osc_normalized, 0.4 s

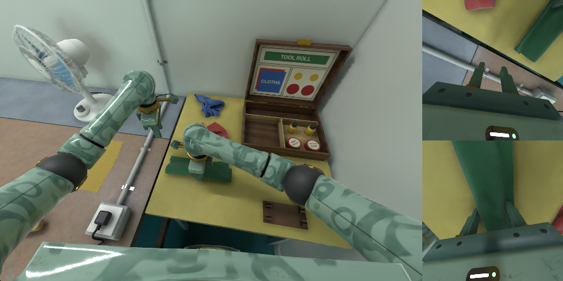R 408 58 794, 0 0 -100, 100 -10 0, 57. L 527 226 879, -1 0 -100, -99 -16 1, 35. Base. Head 3 54. Camera 133 4 1380, 58 3 -81, 5 -100 0

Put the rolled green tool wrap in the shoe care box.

[0.035, -0.004, 0.002, 0.003, -0.005, 0.000, 0.13, 0.000, 0.000, 0.000, 0.000, 0.000, 0.000, 0.36, 0.000, 0.000, 0.000, 0.000, 0.000]
